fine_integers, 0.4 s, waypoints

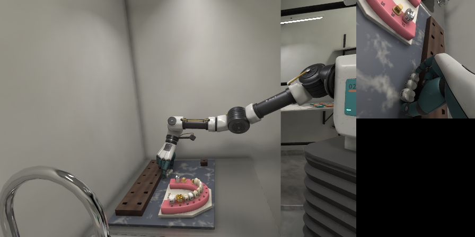R 512 -562 33, 13 -11 -99, 67 75 0, 49, tips 15 3 124, 15 90 125, 6 44 74, -10 40 66, -21 39 60. Base. Camera 756 385 486, -32 -93 -19, -94 34 -9
51150,-56155,3332,10599,27837,-914,4907,1482,290,12431,1500,9027,12547,597,4367,7388,-974,4034,6648,-2063,3891,5981,0,0,0

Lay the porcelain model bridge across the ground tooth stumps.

51171,-56255,3148,10594,27835,-923,4250,1484,779,12443,1500,8524,12547,572,4380,7372,-983,4101,6618,-2034,3892,5983,-8,0,-5
